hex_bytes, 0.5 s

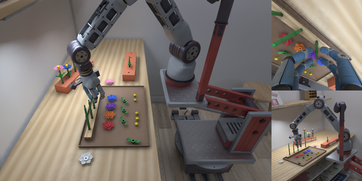R -187 566 692, 13 98 12, -67 0 74, 19, tips 18 -17 146, 18 17 147, -18 19 146, -18 -19 146. Base. Camera 658, 1 60 80, 100 -1 0

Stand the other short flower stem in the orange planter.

800800800800800800FA18008508008007A58018007B7800800836800800800800
